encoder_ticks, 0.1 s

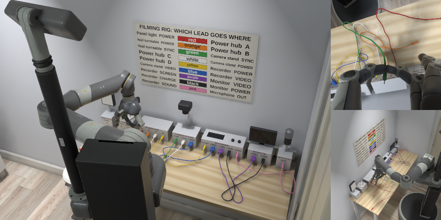R joints -73 86 -85 112 -61 -101 114, 539 138 190, -1 -2 -100, 52 86 -2, 0, tips 0 -13 158, 30 95 176, 0 8 161, -30 107 171. Torso joints 859. Base. Camera -809 -318 1312, 79 17 -59, 16 -99 -6
1221,3031,1080,3320,1350,898,3340,0,0,-13,158,30,95,176,0,8,161,-30,107,171,859,0,0,2048

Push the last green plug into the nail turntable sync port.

1244,3064,1114,3213,1377,916,3316,0,0,-4,152,30,95,176,0,-7,151,-30,108,170,860,0,0,2048
